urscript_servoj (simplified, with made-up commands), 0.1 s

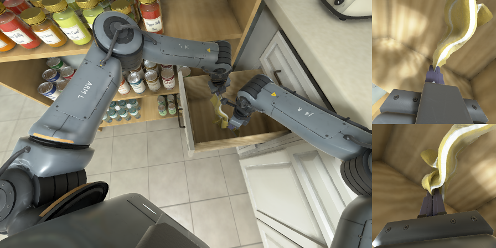R joints 101 7 -118 79 -70 18 -107, 518 -56 587, -6 -6 -100, 100 -3 -5, 6. L joints 103 15 -120 74 -54 7 25, 648 89 614, 28 -11 -95, -75 60 -29, 3. Torso joints 317. Base. Head 31 69. Camera 208 29 1184, 31 19 -93, 52 -85 0
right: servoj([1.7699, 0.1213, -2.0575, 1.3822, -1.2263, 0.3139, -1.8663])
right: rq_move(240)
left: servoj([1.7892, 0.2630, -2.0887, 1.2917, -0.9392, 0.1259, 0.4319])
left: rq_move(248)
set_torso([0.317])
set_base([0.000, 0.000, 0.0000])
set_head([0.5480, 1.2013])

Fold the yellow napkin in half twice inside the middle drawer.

right: servoj([1.7868, 0.1250, -2.0281, 1.4172, -1.2475, 0.3436, -1.8496])
right: rq_move(255)
left: servoj([1.8039, 0.2877, -2.0811, 1.3377, -0.9671, 0.0965, 0.4805])
left: rq_move(253)
set_base([0.000, 0.000, 0.0001])
